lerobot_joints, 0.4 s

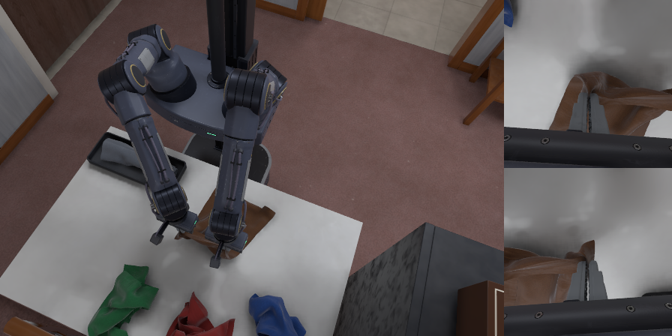R joints -30 71 7 58 -26 65 47, 530 120 879, 0 0 -100, -1 -100 0, 3. L joints -13 47 -30 87 3 47 -10, 530 269 879, 0 0 -100, 0 -100 0, 3. Torso joints 529. Base. Camera 799 403 1940, -45 -13 -88, -36 93 5
{"right_j1.pos": -30.2, "right_j2.pos": 71.1, "right_j3.pos": 6.8, "right_j4.pos": 58.4, "right_j5.pos": -25.7, "right_j6.pos": 64.6, "right_j7.pos": 47.5, "right_grip.pos": 2, "left_j1.pos": -12.9, "left_j2.pos": 46.9, "left_j3.pos": -30.4, "left_j4.pos": 86.9, "left_j5.pos": 2.6, "left_j6.pos": 47.3, "left_j7.pos": -10.4, "left_grip.pos": 2, "t1.pos": 528.7, "forward.pos": 0.0, "left.pos": 0.0, "turn_left.pos": 0.0}

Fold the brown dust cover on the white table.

{"right_j1.pos": -30.1, "right_j2.pos": 71.9, "right_j3.pos": 6.5, "right_j4.pos": 57.1, "right_j5.pos": -25.8, "right_j6.pos": 64.6, "right_j7.pos": 47.0, "right_grip.pos": 0, "left_j1.pos": -12.4, "left_j2.pos": 47.8, "left_j3.pos": -30.1, "left_j4.pos": 85.6, "left_j5.pos": 2.8, "left_j6.pos": 47.5, "left_j7.pos": -10.4, "left_grip.pos": 1, "t1.pos": 528.7, "forward.pos": 0.1, "left.pos": 0.1, "turn_left.pos": 0.0}
